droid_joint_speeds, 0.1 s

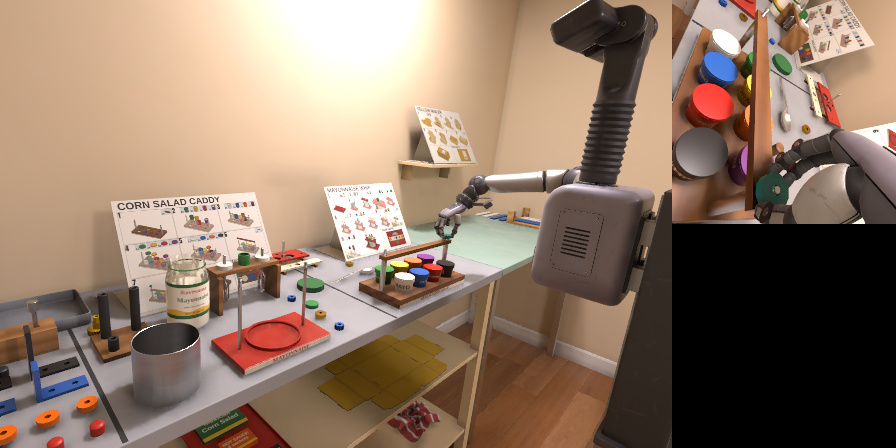R joints 122 70 49 89 -52 -53 -50, 511 -293 1003, -1 -1 -100, 61 79 -2, 21, tips 12 23 104, 21 56 105, 5 57 105, -8 34 51. Torso joints 812. Base. Camera -135 873 1317, 70 -68 -23, -68 -73 6

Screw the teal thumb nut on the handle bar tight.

[0.64, 0.05, -0.62, 0.66, -1.84, 0.28, 2.95, 0.92, -0.002, -0.021, 0.010, 0.005, 0.011, 0.006, 0.001, 0.015, 0.005, 0.000, 0.000, 0.000, 0.000, 0.000, 0.000, 0.00]
